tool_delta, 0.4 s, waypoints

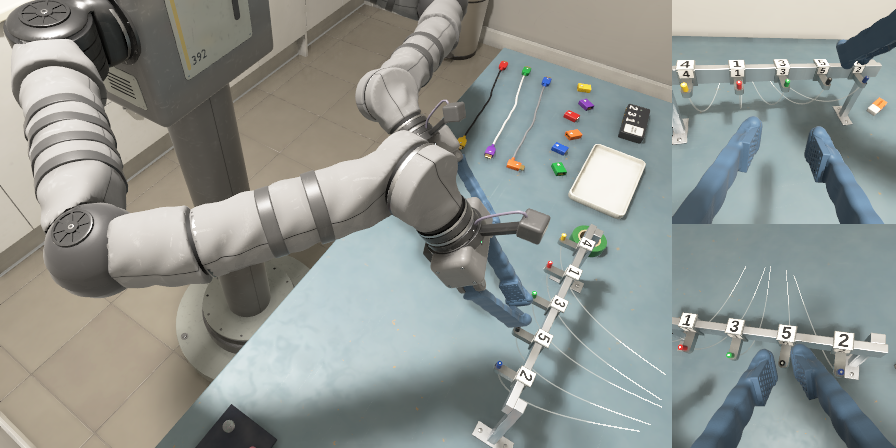R 232 553 311, 62 76 -18, -30 2 -96, 14. L 214 580 463, 54 44 -72, -80 0 -60, 40. Camera 750, 0 78 63, 100 0 0

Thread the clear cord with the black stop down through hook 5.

R486501489499505500540 L500500500
